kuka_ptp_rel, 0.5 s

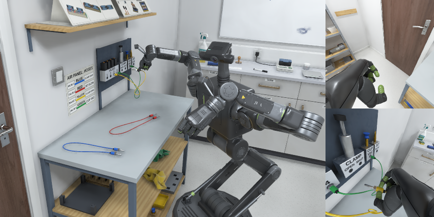R joints 72 124 -48 112 66 -98 124, 231 -687 240, 39 -27 -88, -58 -81 -1, 2, tips 18 34 106, 18 57 108, 7 45 62, -11 43 56, -22 42 51. L joints -12 107 53 120 94 -68 78, 461 278 284, 18 -45 -88, -93 -36 0, 13, tips 17 -27 106, 17 -67 107, 6 -44 74, -10 -40 66, -22 -39 59. Torso joints 182. Base. Camera 1010 1086 792, -45 -80 -39, -88 47 4

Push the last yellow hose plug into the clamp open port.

R: PTP_REL {A1 -17.18, A2 -6.19, A3 8.66, A4 -13.40, A5 -0.37, A6 -1.61, A7 8.03}
R: GRIP(0.0)
L: PTP_REL {A1 0.23, A2 0.02, A3 0.15, A4 -0.07, A5 0.19, A6 -0.22, A7 -0.06}
SET_torso({t1 -1.3})
